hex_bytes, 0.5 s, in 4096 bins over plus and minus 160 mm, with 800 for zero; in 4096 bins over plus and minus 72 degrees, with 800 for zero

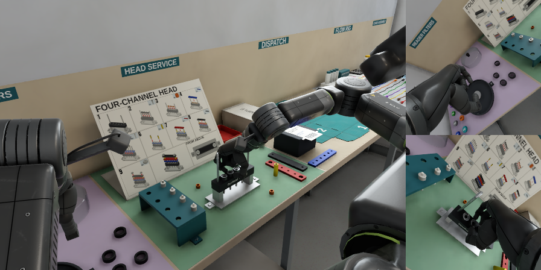R 63 473 720, -1 100 2, -77 -2 64, 11, tips 18 28 107, 18 64 108, 6 44 67, -10 41 59, -22 40 54. L -236 337 379, 0 100 0, 50 0 -86, 17, tips 17 -24 107, 17 -69 108, 6 -44 74, -10 -40 66, -21 -39 60. Base. Camera 1390, -2 43 90, 100 4 0

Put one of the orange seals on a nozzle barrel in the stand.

800800800800800800D117F37D17FD7F383F8098007F98568017F983A7FB7F183B800800800800800800D10800800800800800800800800800800800800800800800800800800
